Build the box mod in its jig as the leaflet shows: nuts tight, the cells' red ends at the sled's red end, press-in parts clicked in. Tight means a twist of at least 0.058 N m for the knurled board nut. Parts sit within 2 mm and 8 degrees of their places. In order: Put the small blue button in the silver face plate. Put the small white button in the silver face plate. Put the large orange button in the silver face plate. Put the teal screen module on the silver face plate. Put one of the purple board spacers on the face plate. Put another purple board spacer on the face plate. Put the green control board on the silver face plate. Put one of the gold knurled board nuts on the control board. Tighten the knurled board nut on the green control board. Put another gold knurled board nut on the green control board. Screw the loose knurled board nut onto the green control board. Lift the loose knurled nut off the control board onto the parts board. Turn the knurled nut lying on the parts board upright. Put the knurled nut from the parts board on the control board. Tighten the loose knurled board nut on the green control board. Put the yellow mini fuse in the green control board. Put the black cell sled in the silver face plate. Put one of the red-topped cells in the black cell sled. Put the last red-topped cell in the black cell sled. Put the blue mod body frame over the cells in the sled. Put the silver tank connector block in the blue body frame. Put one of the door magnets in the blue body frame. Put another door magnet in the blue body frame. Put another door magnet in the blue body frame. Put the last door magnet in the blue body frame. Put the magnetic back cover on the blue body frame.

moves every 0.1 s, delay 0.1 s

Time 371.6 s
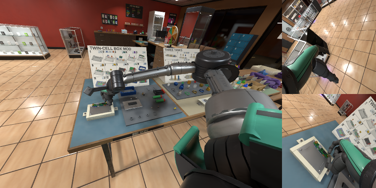C536 R460588347496600503438495578003t514534605i523559608m507545572r491541565l479540559e561521330 L366524246500600499595500470096t515512623i521394624m504394625r487393622l472396602e391525169 E460530

Rt500504500i500495499
Rt503506499i496493498
Rt505507498i496494498
Rt504504499i497496499
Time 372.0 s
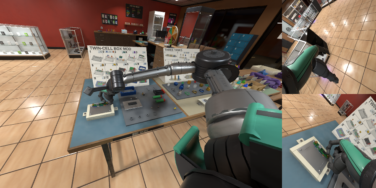C536 R460588347496600503438495578000t510538605i526554607m507545572r491541565l479540559e561521330 L365524246500600499595500470096t515512623i521394624m504394625r487393622l472396602e391525169 E460530

hold
Rt505503498i497496498
Rt505503498
Rt506503497i497496497
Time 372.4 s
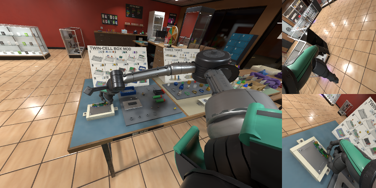C536 R460588347495600504438494578000t511538606i524554608m507545572r491541565l479540559e561521330 L366524246500600499595500470096t515512623i521394624m504394625r487393622l472396602e391525169 E460530

Ri497496497
Rt506504497i497496497
Ri498496498
hold
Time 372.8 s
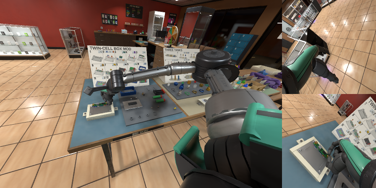C536 R460588347496600503438494578000t516536606i520555608m507545572r491541565l479540559e561521330 L366524246500600499595500470096t515512623i521394624m504394625r487393622l472396602e391525169 E460530

Rt502499500i499502500
Rt501498500i499505500
Rt500497500
Rt497498500i503503500
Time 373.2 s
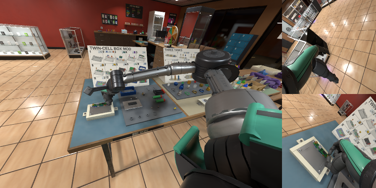C536 R460588347496600503438495578001t519535605i519557608m507545572r491541565l479540559e561521330 L365524246500600499595500470096t515512623i521394624m504394625r487393622l472396602e391525169 E460530

Rt493500500i507499500
Rt491502500i509497500
Rt493502500i506496500
Rt497503500i501495499
